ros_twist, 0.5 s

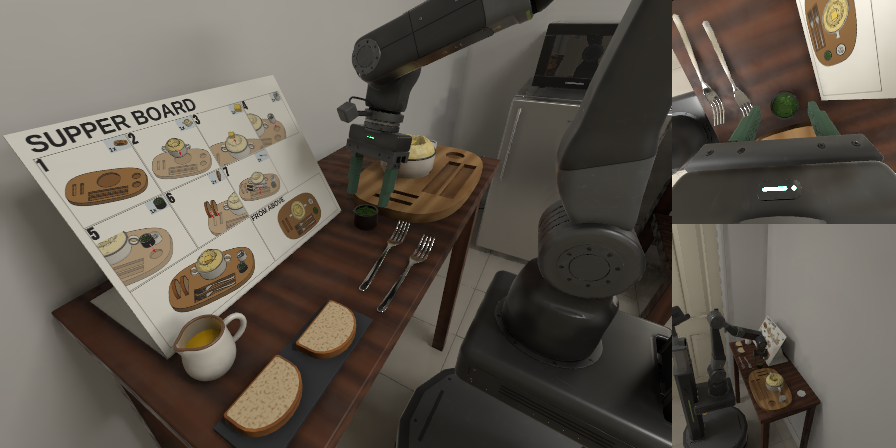R 408 41 70, 4 25 -97, 98 -17 0, 68. Base. Camera 122 530 365, 50 -67 -54, -81 -59 -2

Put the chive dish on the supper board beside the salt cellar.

twist: {linear: {x: 0.001, y: 0.003, z: -0.016}, angular: {x: 0.01, y: -0.01, z: 0.00}}
gripper: {position: 0.068}
cmd_vel: {linear: {x: 0.000, y: 0.000}, angular: {z: 0.000}}
